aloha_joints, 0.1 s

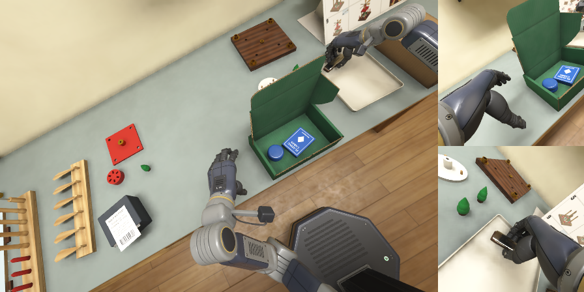R joints 30 74 -58 45 59 -63 -4, 719 -272 823, 0 0 -100, 98 20 0, 26, tips 15 24 125, 21 65 125, 4 64 126, -13 65 122, -28 64 109. L joints 26 42 6 106 46 -109 -12, 498 263 927, 16 -34 -93, -93 26 -25, 96, tips 16 12 123, 21 -106 124, 4 -106 125, -13 -107 122, -28 -103 103. Torso joints 440. Base. Camera 362 285 1484, 39 -1 -92, -45 -87 -18
[0.452, 0.728, 0.100, 1.856, 0.794, -1.910, -0.209, 1.00, 0.016, 0.012, 0.123, 0.021, -0.106, 0.124, 0.004, -0.106, 0.125, -0.013, -0.107, 0.122, -0.028, -0.103, 0.103, 0.520, 1.298, -1.015, 0.792, 1.021, -1.098, -0.062, 0.27, 0.015, 0.024, 0.125, 0.021, 0.065, 0.125, 0.004, 0.064, 0.126, -0.013, 0.065, 0.122, -0.028, 0.064, 0.109, 0.440, 0.000, 0.000, 0.000]

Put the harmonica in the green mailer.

[0.452, 0.728, 0.100, 1.855, 0.794, -1.910, -0.209, 1.00, 0.016, 0.012, 0.123, 0.022, -0.105, 0.124, 0.004, -0.106, 0.125, -0.013, -0.107, 0.122, -0.028, -0.105, 0.102, 0.520, 1.298, -1.015, 0.792, 1.021, -1.098, -0.062, 0.09, 0.016, 0.041, 0.121, 0.021, 0.056, 0.123, 0.004, 0.062, 0.125, -0.013, 0.063, 0.121, -0.028, 0.060, 0.109, 0.440, 0.000, 0.000, 0.000]
